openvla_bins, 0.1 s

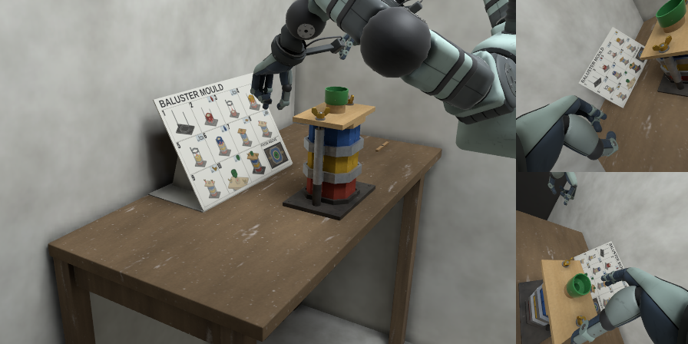R 257 -282 1366, -4 94 35, -100 -5 1, 81, tips 13 -11 103, 20 89 104, 5 90 105, -8 33 55. L 32 -131 1110, -1 93 37, 61 30 -73, 20, tips 15 -23 98, 14 -68 108, 4 -44 90, -9 -35 79. Base. Camera 598, 0 -93 -36

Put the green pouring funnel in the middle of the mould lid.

128 128 128 128 128 128 255 128 128 128 128 128 128 128 128 128 128 128 128 128 128 128 128 128 128 253 128 130 128 128 126 127 128 126 128 128 121 128 128 128 128
